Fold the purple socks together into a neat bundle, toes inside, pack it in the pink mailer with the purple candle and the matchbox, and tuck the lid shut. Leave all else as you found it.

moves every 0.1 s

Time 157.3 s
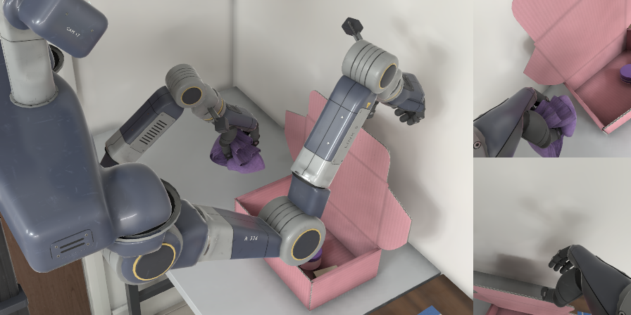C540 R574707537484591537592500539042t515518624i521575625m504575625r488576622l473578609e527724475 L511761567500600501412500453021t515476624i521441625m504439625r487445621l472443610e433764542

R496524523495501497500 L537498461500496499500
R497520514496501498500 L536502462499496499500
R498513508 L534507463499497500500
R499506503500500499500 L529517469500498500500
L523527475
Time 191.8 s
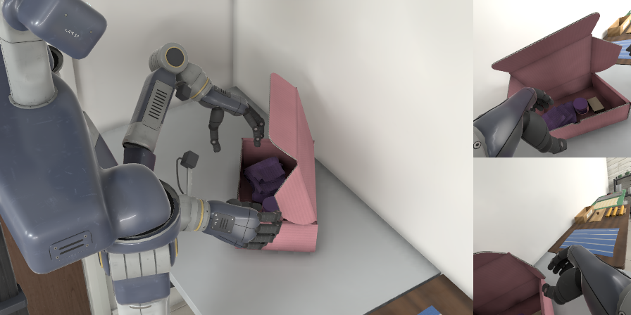C540 R521754516556549567579493439029t515525624i521569625m504568625r488569621l473571609e471767430 L508760577514597478401514496073t515498625i521409626m504410625r487409622l472409609e453757531

L528509498512513505500
L529510497512512505500
L526512497511511505500
L522514497509510504500
L515516498506507502500
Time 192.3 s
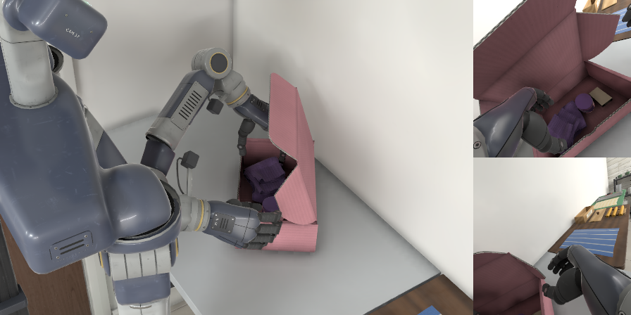C540 R521754516556549567579493439029t515525624i521569625m504568625r488569621l473571609e471767430 L522767576501600497402502520073t515498625i521409626m504410625r487409622l472409609e458754534

L508518498503504501500
L504518498t500509500i500490500m500490500r500490500l500492497
L503514498t500515498i500485498m500484500r500485500l500487494
L502510499i500488498e499501495
L502508499r500494499l499493496
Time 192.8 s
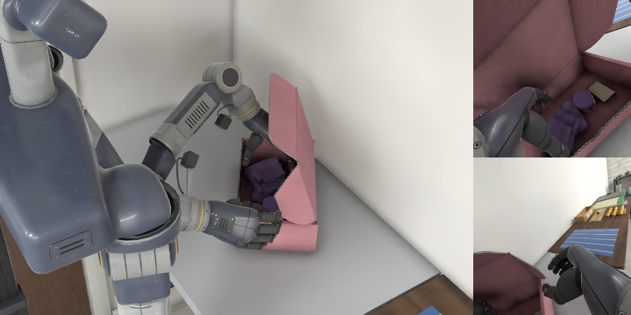C540 R521754516556549567579493439029t515525624i521569625m504568625r488569621l473571609e471767430 L526776576500600500403500524096t514510623i521396624m504395625r487395622l473398604e456755533

L503508498
L503508498r500499500
L502508498
L502509499
L501511499
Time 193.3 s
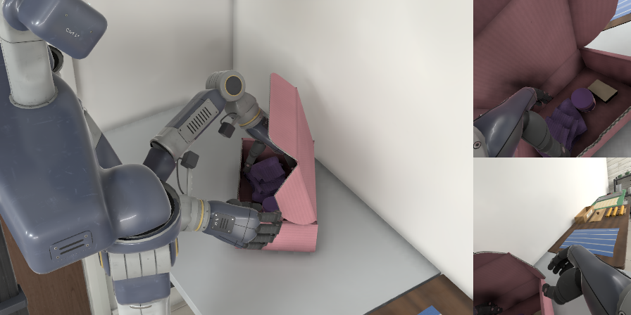C540 R521754516556549567579493439029t515525624i521569625m504568625r488569621l473571609e471767430 L527781575500600500403500524096t515512623i521394624m504394625r487393622l472399604e456756532

L500514499
L500516499
L499517500
L498515500
L499510500
